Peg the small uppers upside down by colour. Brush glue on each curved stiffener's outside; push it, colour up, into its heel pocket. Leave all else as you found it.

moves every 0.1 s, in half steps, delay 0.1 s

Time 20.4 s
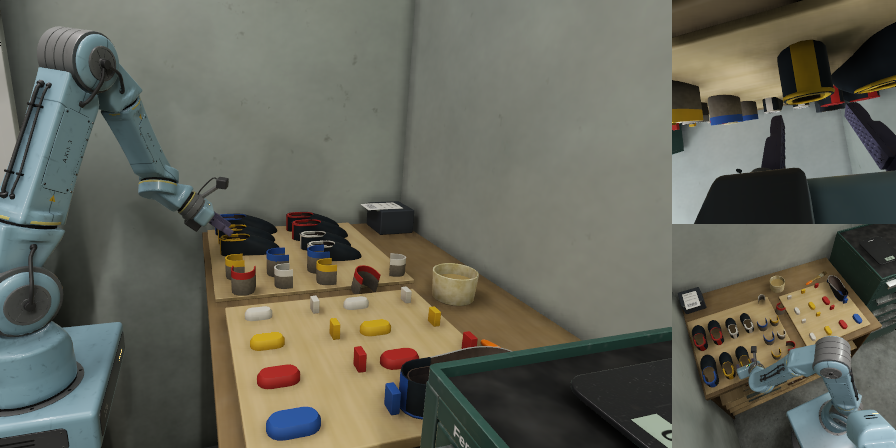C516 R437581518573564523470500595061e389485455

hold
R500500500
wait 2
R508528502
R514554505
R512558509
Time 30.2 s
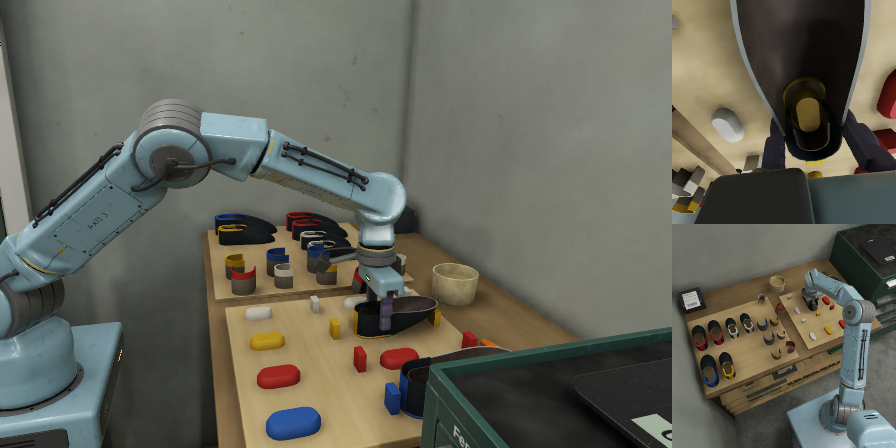C516 R519589432502600500528500404050e444514407

hold
hold
hold
hold
R500480504
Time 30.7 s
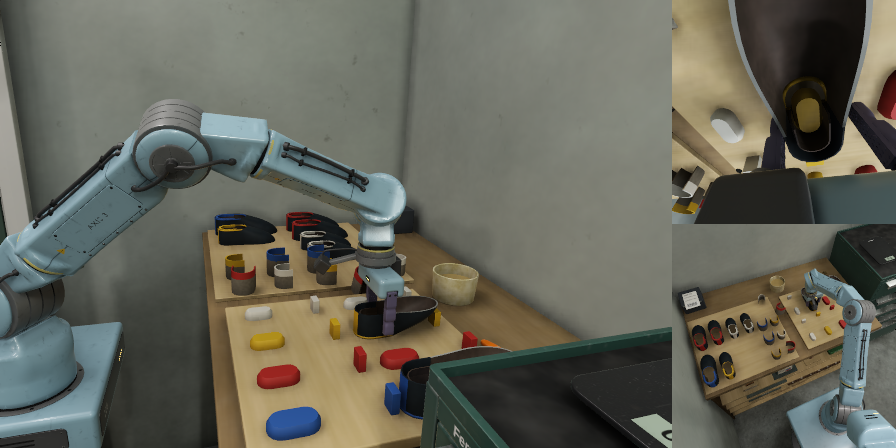C516 R519590432502600500528500404064e444514407

R498458506e492490502
R498442506
R498442504500500500497
R487462517502500496500
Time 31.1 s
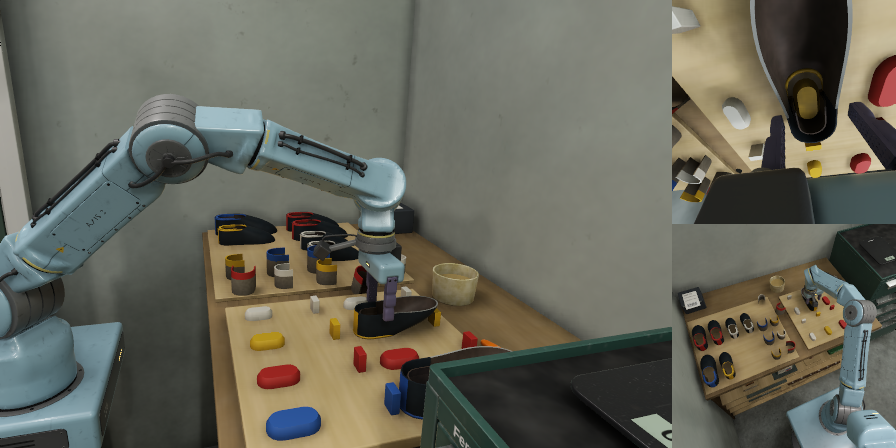C516 R519582433502600500528500404064e442512408

R473488531503500488500
R456502554505500478500
R439504577507500470500
R426500591506502464500
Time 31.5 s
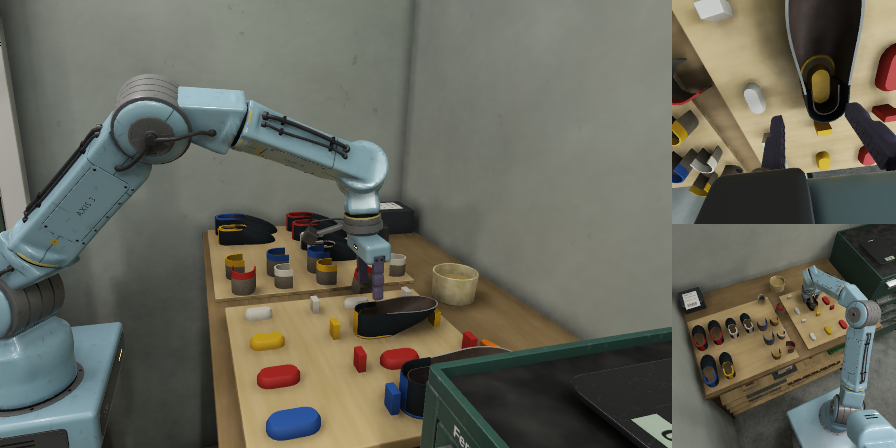C516 R513577440511599502528499404061e435504409

R424498593506502462500e418438540
R424494595502494460500e418446554
R428494589496486460500e421454565
R434492583486472463500e429464567
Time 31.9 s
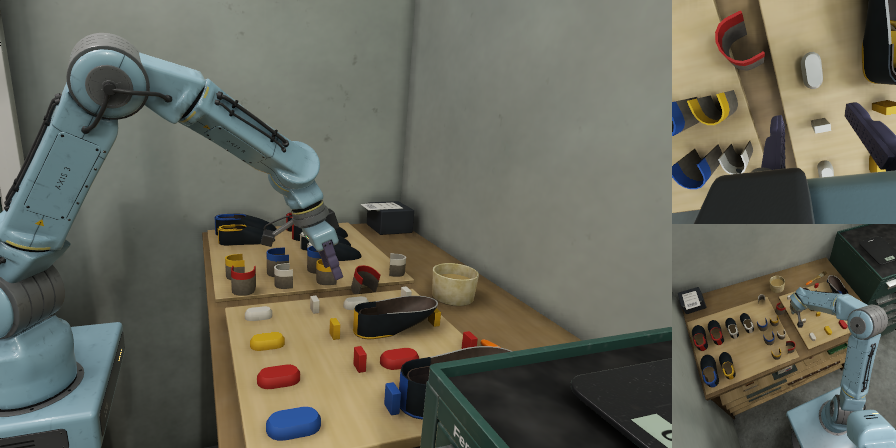C516 R497577461539592506528495404061e417491418

R439494575476456465500
R447496568467446467500
R449496564459442470500
R449496564453438472500
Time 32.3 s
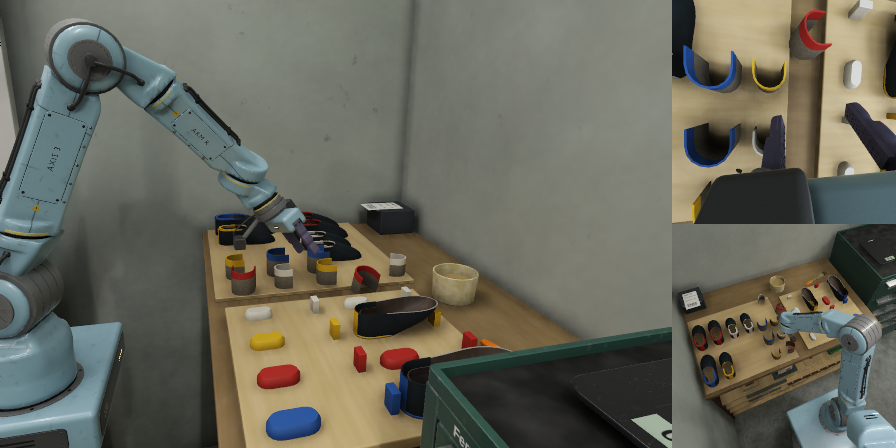C516 R483576478560580507551469420061e404485431

R447498566449436472500
R445500570443436474500
R443500571441438477500
R441502571439438481500
